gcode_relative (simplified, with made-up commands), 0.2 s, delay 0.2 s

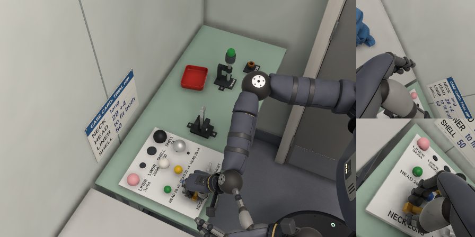R 572 -5 853, 3 -7 -100, 94 -33 5, 19, tips 15 29 124, 24 63 125, 6 63 125, -10 41 66, -21 39 60. L 499 169 1169, 62 -77 -14, -73 -63 26, 96, tips 15 12 123, 21 -106 124, 4 -106 125, -13 -107 122, -28 -104 102. Camera 523 557 2058, 10 -59 -80, -99 -11 -3

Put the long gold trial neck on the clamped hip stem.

T1 G91 G1 X0.0 Y0.0 Z0.0 A0.0 B0.0 C0.0 S0.0
T1 M100 (thumb) 0.1 -0.6 0.1
T1 M100 (index) 0.1 1.5 0.2
T1 M100 (middle) 0.0 1.4 0.2
